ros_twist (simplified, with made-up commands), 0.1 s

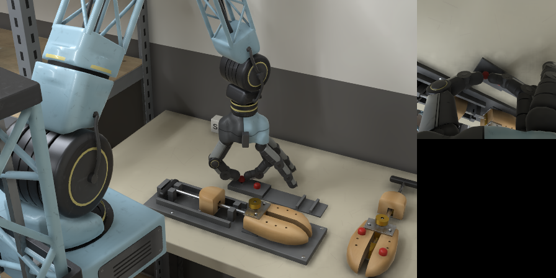R 564 4 25, 0 0 -100, 64 -77 0, 8, tips 0 -18 158, 30 118 163, 0 13 161, -30 113 166. Camera -390 -672 795, 67 55 -49, 63 -78 -1

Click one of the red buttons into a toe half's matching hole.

twist: {linear: {x: -0.049, y: -0.145, z: 0.089}, angular: {x: 0.00, y: 0.00, z: 0.76}}
gripper: {position: 0.000}
thumb: {thumb_x: 0.000, thumb_y: 0.012, thumb_z: -0.009}
index: {index_x: 0.000, index_y: 0.000, index_z: 0.000}
middle: {middle_x: 0.000, middle_y: -0.015, middle_z: -0.013}
ring: {ring_x: 0.000, ring_y: -0.009, ring_z: 0.004}
